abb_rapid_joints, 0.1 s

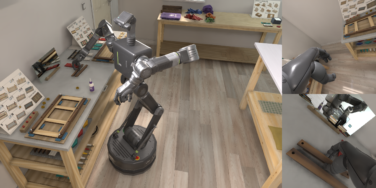R joints 68 114 -112 109 29 -31 89, 195 -639 18, 0 0 -100, 65 -76 0, 17, tips 15 31 124, 23 63 125, 6 63 125, -10 37 60, -21 41 53. L joints 27 128 -18 118 -49 49 172, 331 394 362, 0 0 -100, -95 30 0, 46, tips 15 -16 124, 24 -77 125, 6 -77 125, -10 -40 66, -22 -39 60. Torso joints 383. Base. Camera 822 1151 1119, -50 -61 -62, -78 62 1
T_ROB_R: MoveAbsJ [67.8,113.9,-112.1,108.6,29.4,-30.7,88.8], vmax, fine, tool0;
T_ROB_R: g_MoveTo 17.1;
T_ROB_R: Set_thumb [15.2,30.9,124.2];
T_ROB_R: Set_index [23.0,63.3,125.2];
T_ROB_R: Set_middle [6.3,62.6,125.4];
T_ROB_R: Set_ring [-9.5,36.6,60.0];
T_ROB_R: Set_little [-21.4,40.5,53.1];
T_ROB_L: MoveAbsJ [26.9,127.9,-18.4,118.0,-49.3,49.0,172.1], vmax, fine, tool0;
T_ROB_L: g_MoveTo 45.9;
T_ROB_L: Set_thumb [14.8,-16.1,124.2];
T_ROB_L: Set_index [23.7,-76.9,125.2];
T_ROB_L: Set_middle [5.7,-77.0,124.8];
T_ROB_L: Set_ring [-10.2,-39.9,65.7];
T_ROB_L: Set_little [-21.6,-38.9,59.8];
Set_torso [382.9];
Set_base [0.0,0.0,0.0];

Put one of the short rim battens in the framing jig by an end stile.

T_ROB_R: MoveAbsJ [66.1,115.1,-109.2,109.6,32.0,-31.1,86.6], vmax, fine, tool0;
T_ROB_R: g_MoveTo 2.6;
T_ROB_R: Set_thumb [16.6,47.8,118.9];
T_ROB_R: Set_index [22.1,56.7,123.2];
T_ROB_R: Set_middle [5.6,54.1,121.4];
T_ROB_R: Set_ring [-9.6,36.5,60.1];
T_ROB_R: Set_little [-21.2,40.6,53.0];
T_ROB_L: g_MoveTo 46.0;
T_ROB_L: Set_thumb [14.9,-16.4,124.2];
T_ROB_L: Set_index [23.7,-76.2,125.1];
T_ROB_L: Set_middle [5.8,-76.9,124.9];
T_ROB_L: Set_ring [-10.4,-40.1,65.8];
T_ROB_L: Set_little [-21.3,-39.1,59.1];
Set_base [-0.1,0.0,0.0];
